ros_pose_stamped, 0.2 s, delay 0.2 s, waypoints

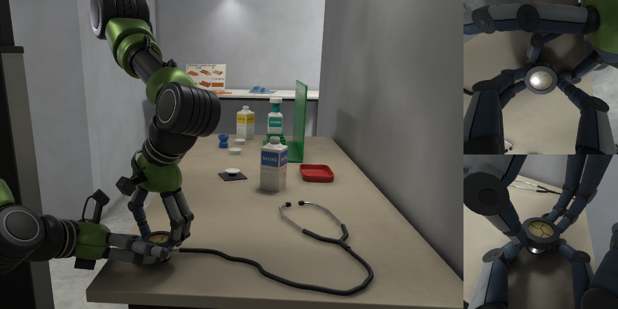R 420 -44 20, 77 59 -25, 64 -71 29, 61, tips 0 -21 146, 12 103 128, -12 10 142. L 419 -41 43, 0 1 -100, -98 17 0, 46, tips 0 33 145, 12 -30 146, -12 -30 146. Base. Camera 764 -541 344, -38 89 -25, 92 39 1
right_pose: {position: {x: 0.4203, y: -0.0436, z: 0.0197}, orientation: {x: -0.701, y: -0.365, z: -0.603, w: 0.109}}
right_gripper: {position: 0.0606}
right_thumb: {thumb_x: 0.0000, thumb_y: -0.0213, thumb_z: 0.1464}
right_index: {index_x: 0.0115, index_y: 0.1029, index_z: 0.1283}
right_middle: {middle_x: -0.0115, middle_y: 0.0099, middle_z: 0.1423}
left_pose: {position: {x: 0.4192, y: -0.0414, z: 0.0427}, orientation: {x: -0.643, y: 0.766, z: 0.002, w: 0.004}}
left_gripper: {position: 0.0459}
left_thumb: {thumb_x: 0.0000, thumb_y: 0.0332, thumb_z: 0.1451}
left_index: {index_x: 0.0115, index_y: -0.0296, index_z: 0.1461}
left_middle: {middle_x: -0.0115, middle_y: -0.0298, middle_z: 0.1463}
base: {forward: 0.0000, left: 0.0000, turn_left: 0.000}

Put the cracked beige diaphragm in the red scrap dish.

right_pose: {position: {x: 0.4193, y: -0.0435, z: 0.0196}, orientation: {x: -0.701, y: -0.366, z: -0.602, w: 0.113}}
right_gripper: {position: 0.0453}
right_thumb: {thumb_x: 0.0000, thumb_y: -0.0074, thumb_z: 0.1422}
right_index: {index_x: 0.0115, index_y: 0.1027, index_z: 0.1285}
right_middle: {middle_x: -0.0115, middle_y: -0.0091, middle_z: 0.1325}
left_pose: {position: {x: 0.4200, y: -0.0406, z: 0.0428}, orientation: {x: -0.864, y: 0.503, z: 0.000, w: -0.002}}
left_gripper: {position: 0.0312}
left_thumb: {thumb_x: 0.0000, thumb_y: 0.0195, thumb_z: 0.1424}
left_index: {index_x: 0.0115, index_y: -0.0212, index_z: 0.1446}
left_middle: {middle_x: -0.0115, middle_y: -0.0211, middle_z: 0.1446}
base: {forward: -0.0001, left: -0.0002, turn_left: 0.000}
